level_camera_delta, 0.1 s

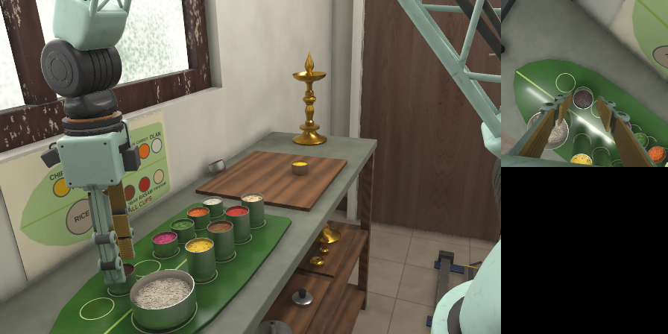R -258 389 625, 0 100 0, -6 0 100, 65. Base. Camera 456, -2 34 94, 100 5 0

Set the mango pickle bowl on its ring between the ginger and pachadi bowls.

R508465529501504502500 B500500500
